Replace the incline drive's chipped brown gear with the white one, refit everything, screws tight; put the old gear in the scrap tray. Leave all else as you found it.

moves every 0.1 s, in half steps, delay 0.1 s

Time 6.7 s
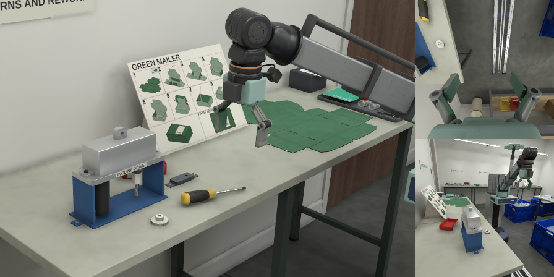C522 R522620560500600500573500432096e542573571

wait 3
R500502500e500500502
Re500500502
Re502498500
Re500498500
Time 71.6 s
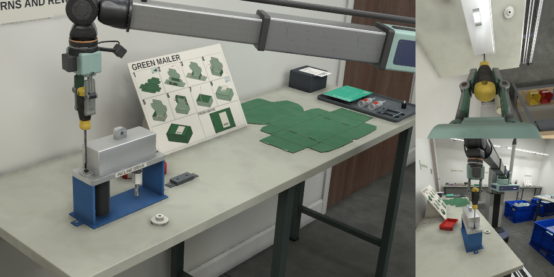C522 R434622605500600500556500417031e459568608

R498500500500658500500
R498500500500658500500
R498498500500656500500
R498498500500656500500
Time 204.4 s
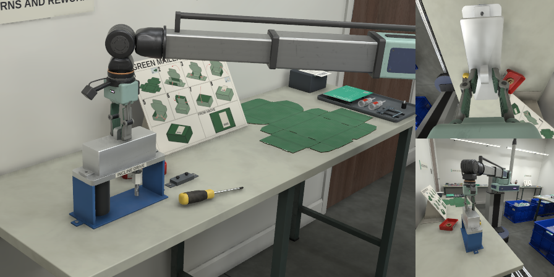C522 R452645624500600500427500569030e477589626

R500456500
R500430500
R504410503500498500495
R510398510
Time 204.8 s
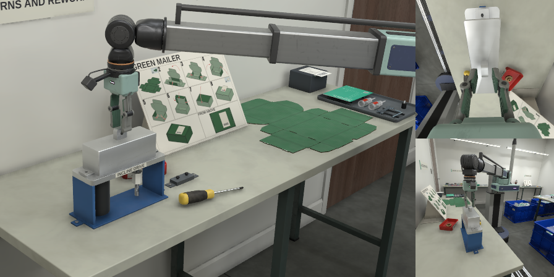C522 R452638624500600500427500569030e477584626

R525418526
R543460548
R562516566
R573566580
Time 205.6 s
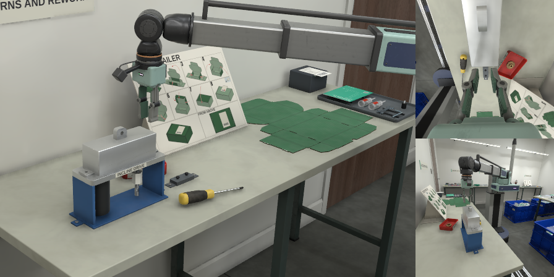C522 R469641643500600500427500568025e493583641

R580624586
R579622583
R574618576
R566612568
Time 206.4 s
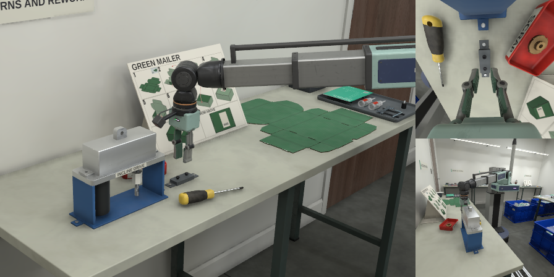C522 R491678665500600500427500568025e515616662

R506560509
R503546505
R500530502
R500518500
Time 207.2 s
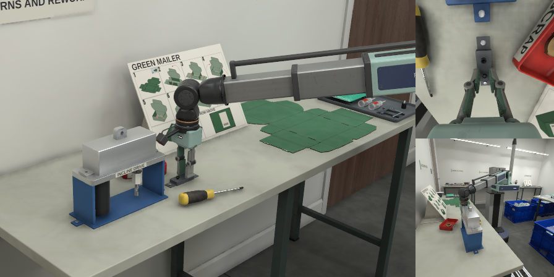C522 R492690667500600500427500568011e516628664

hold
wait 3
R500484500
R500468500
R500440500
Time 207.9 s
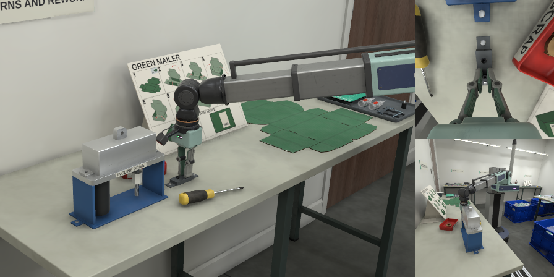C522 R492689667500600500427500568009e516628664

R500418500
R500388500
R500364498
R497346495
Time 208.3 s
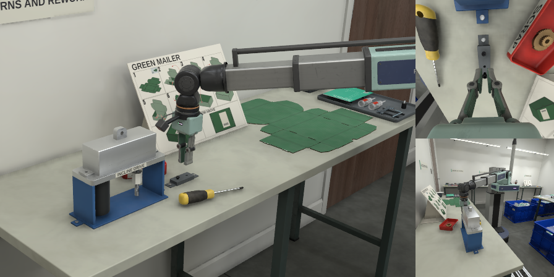C522 R492678667500600500427500568009e517617664

R490340488
R470348467
R445366442
R418396414
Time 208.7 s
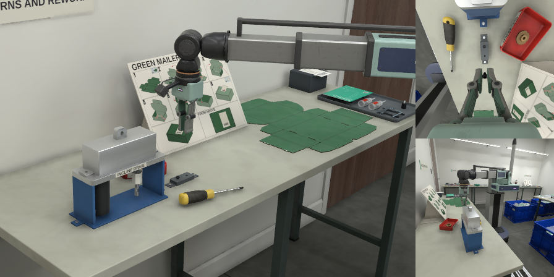C522 R491653666500600500427500568009e516596662

R400424392
R389450382
R386464377
R385474374
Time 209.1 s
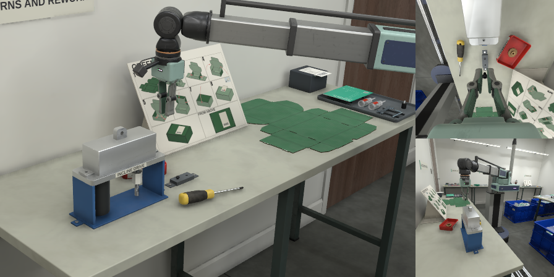C522 R476638650500600500427500568009e501583649

R383476374
R383478374
R385480374
R386490377
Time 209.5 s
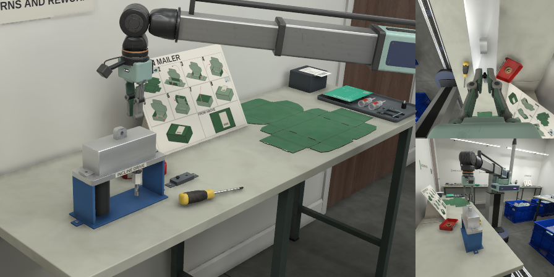C522 R458634630500600500427500568009e482579631

R391504382
R405530397
R423556415
R448578443
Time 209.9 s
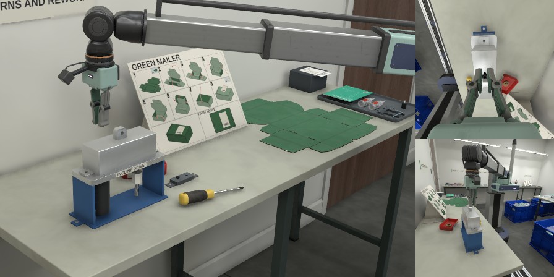C522 R440634611500600500427500568009e464579614

R470586465
R487580485
R495570495
R498554500
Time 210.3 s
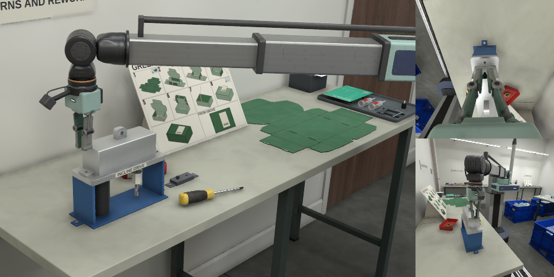C522 R433646604500600500427500568009e458590607

R500540500
hold
hold
R500502500
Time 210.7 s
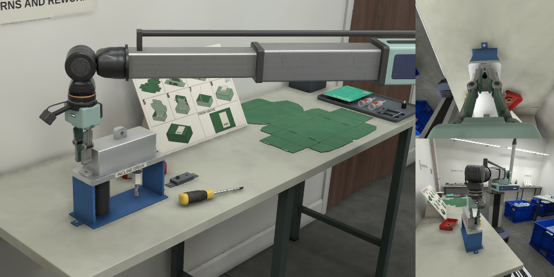C522 R433654603500600500427500568009e458597607

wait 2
R500502502
R500506502
R502512502
R502514502
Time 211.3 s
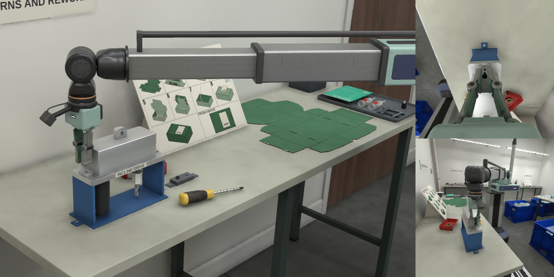C522 R433655604500600500427500568009e458597607

R502516502
R500516502
R500516500
R500516500
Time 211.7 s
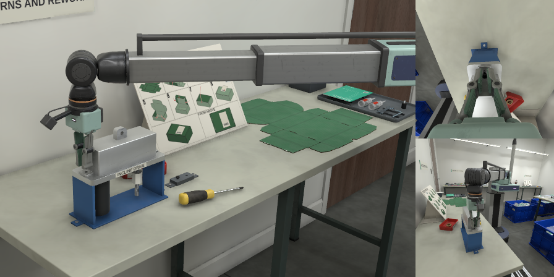C522 R433657604500600500427500568009e458599608

R500516500
R500514500
hold
hold
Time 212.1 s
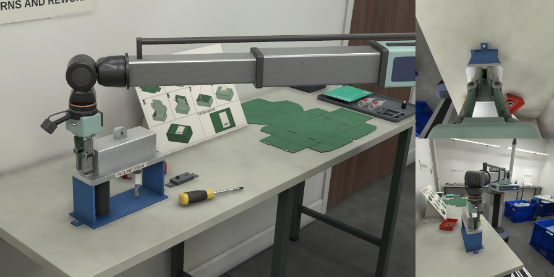C522 R433659604500600500427500568009e458602608

R500498500500500500500
hold
hold
hold
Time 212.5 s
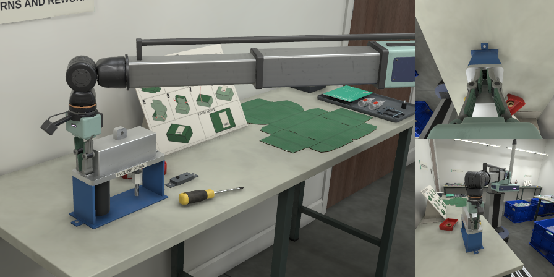C522 R433660604500600500427500568009e458602608

hold
hold
R500500500502500500512
hold
hold
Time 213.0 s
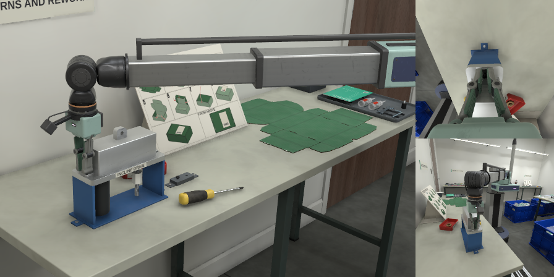C522 R433660604500600500427500568014e458602608

hold
hold
hold
hold
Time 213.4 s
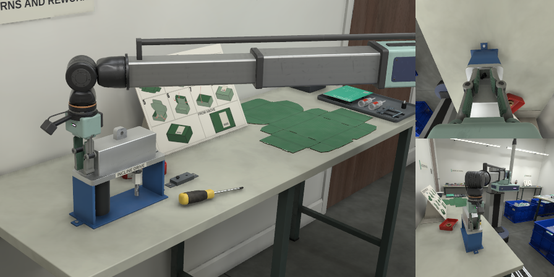C522 R433660604500600500427500568022e458602607

R500486500
R500468500500500500503
R500440500500496500500
R502418502500490500500
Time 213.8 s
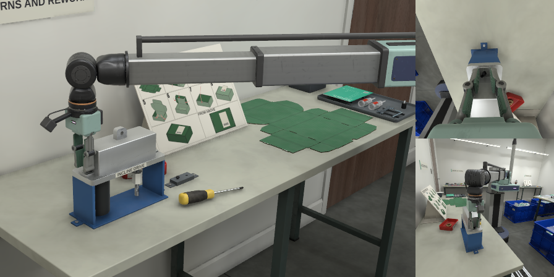C522 R433657604500600500427500568024e458600607

R508394510500484500500
R522380523500478500500
R547392550500474500500
R574416576498472500500
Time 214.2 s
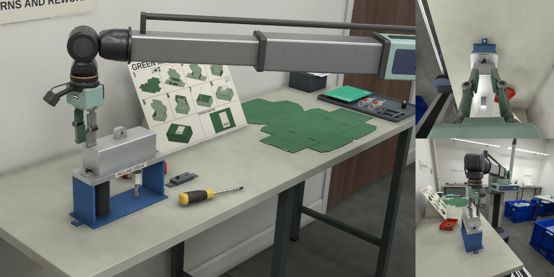C522 R435640606500600500421500561025e459587608

R596454601498472500500
R609484614500474500500
R616506622500474500500
R618516622500474500500
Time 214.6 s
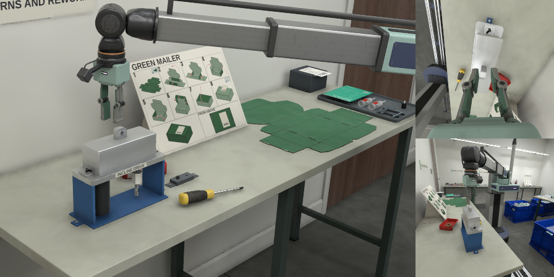C522 R450632622500600500413500549025e472578622

R618522622500472500500
R616526622500472498500
R615536619500472498500
R611550616500474498500
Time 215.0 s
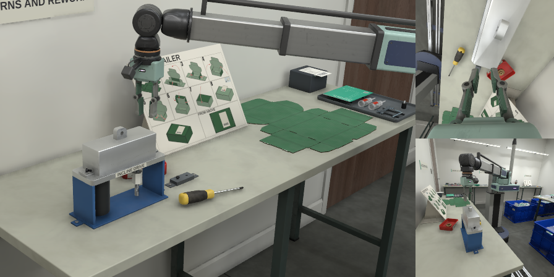C522 R469636641500600499406500534025e492580639

R599578604500474500500
R583604584502474500500
R556630556502472500500
R530644533502472498500
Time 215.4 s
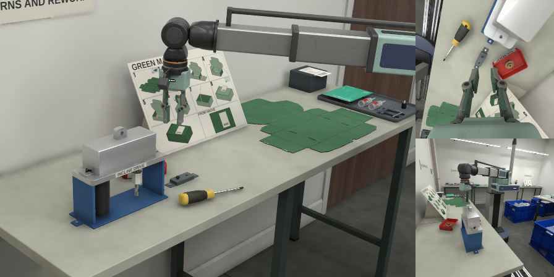C522 R485649658500600499402500520025e508590654

R512646513500472498500
R503636505500474500500
R502620500500476500500
R502604500500478500500
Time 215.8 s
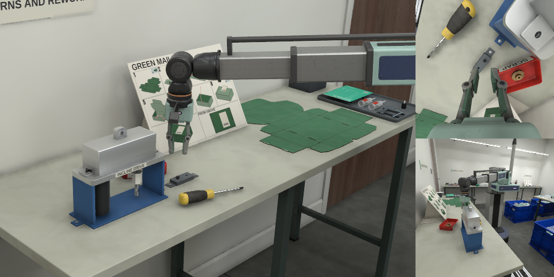C522 R487672660500600500400500505025e511610658

R500586500
R500572500500492500500
R500554500
R500538500
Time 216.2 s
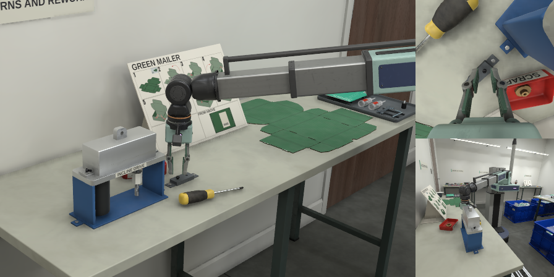C522 R487686660501600500400501497025e511623658

R500524500
R500514500500500500475
hold
hold
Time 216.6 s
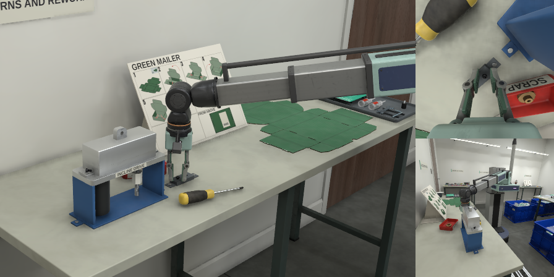C522 R487690660500600500400500497015e511628658

hold
hold
hold
R500484500
R500468500500496500500
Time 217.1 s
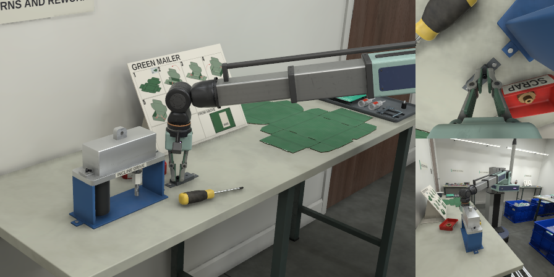C522 R487690660500600500400500496009e511628658

R495448495500478500500
R490438490500452500500
R481426482500416500500
R475414474500386500500
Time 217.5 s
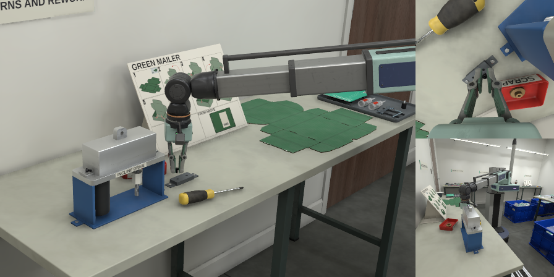C522 R486682659500600500402500482009e511622657

R466406467500366500500
R461402461500358500500
R459406461500356500500
R461412463500356500500
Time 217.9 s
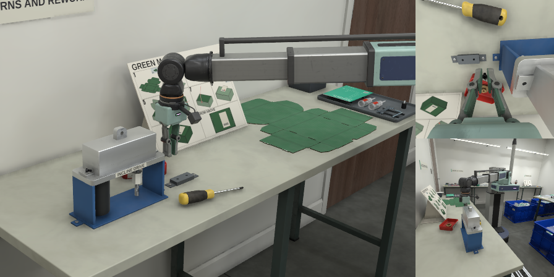C522 R481667654500600500438500421009e506610653

R462420464500354500500
R464430464500354500500
R468442467500356500500
R469456471500362500500
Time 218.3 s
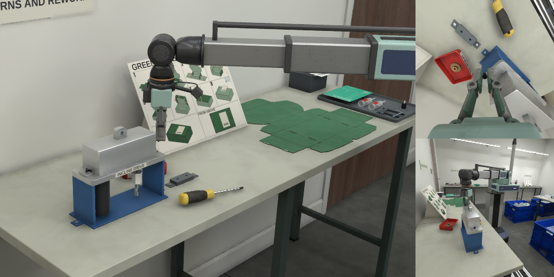C522 R475654648500600501514501401009e500598648

R476482477500386500500
R483506482500416500500
R492524490500450500500
R496528497
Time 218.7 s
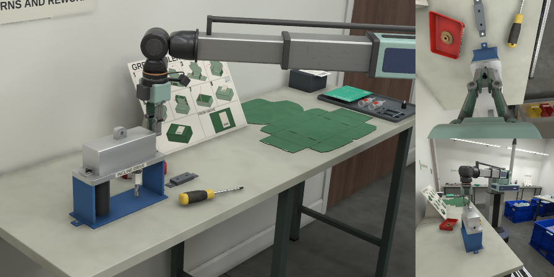C522 R471651645500600501568500427009e496594644

R498520500
hold
hold
hold
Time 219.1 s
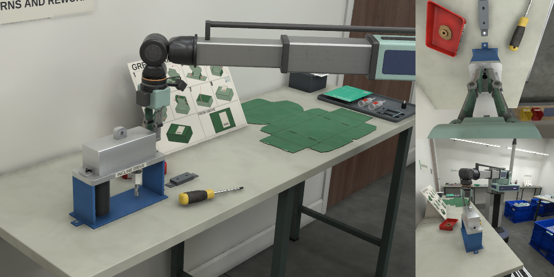C522 R471654644500600500573500432009e496597644

R500502500
R500506500
R502510500
R502512498
R502514498
R500516498
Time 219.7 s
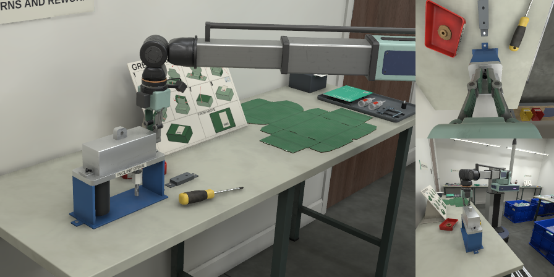C522 R471656644500600500573500432009e496598644

R500516500
R500516500
R500516500
R500514500
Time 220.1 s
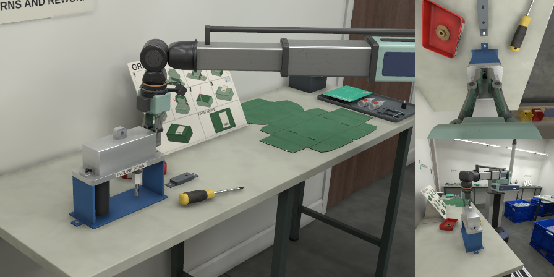C522 R471658644500600500573501432009e496600643

hold
R500504500
hold
hold
